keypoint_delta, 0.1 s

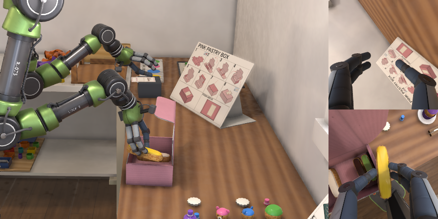R -42 691 1466, 33 92 -23, -35 -11 -93, 24, tips 0 -21 145, 12 19 146, -12 21 147. L -34 580 1955, 90 41 -12, -23 70 68, 53, tips 0 36 145, 12 -35 147, -12 -35 147. Base. Camera 1690, 1 36 93, 100 -3 0

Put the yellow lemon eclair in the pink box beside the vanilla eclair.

R477508559528484509545492534t500504498i500497499m500495499 L500500500499503503501497497t500500500i500500500m500500500 B500500500
